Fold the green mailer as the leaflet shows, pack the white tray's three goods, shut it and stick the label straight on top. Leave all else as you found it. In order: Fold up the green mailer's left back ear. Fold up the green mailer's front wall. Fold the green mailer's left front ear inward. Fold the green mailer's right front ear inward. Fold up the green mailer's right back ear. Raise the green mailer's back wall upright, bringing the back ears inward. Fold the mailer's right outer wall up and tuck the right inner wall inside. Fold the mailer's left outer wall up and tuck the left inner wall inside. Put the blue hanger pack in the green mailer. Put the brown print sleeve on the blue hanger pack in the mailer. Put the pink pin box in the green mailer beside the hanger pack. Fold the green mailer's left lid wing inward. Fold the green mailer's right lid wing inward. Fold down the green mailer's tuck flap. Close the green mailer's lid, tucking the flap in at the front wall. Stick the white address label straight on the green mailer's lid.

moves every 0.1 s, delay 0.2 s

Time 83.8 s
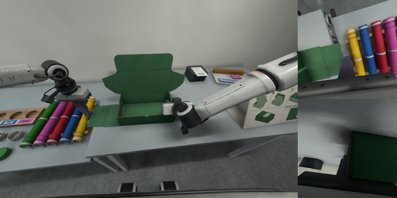C547 R531610351495562578400501492009e591520302 L418615330501600496400501502000e379526273

L507499502503500500500
L507495502508501500500
L507491502512501500500
L508489502514501498500e487495478
R503516507 L513486503513499492500
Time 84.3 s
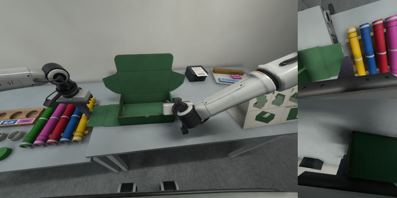C547 R531610352495562578400501492009e592520302 L420615331498600504400498501000e378526272

L517484502510497484500
R502516507 L523485502506495475500
R503516507 L531488502502495468500
L536495503500498466500
L532503504501501469500
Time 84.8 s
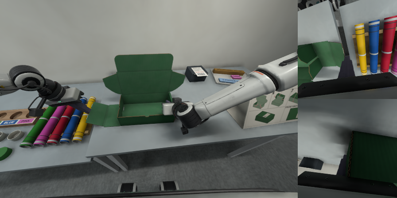C547 R531611352495562578400501492009e592520302 L424606331521595524403523495000e370527257

R502516507 L520509504500501474500
L511516503498502480500
L512516503498503488500
L511511503499502495500
L510497502500500497500
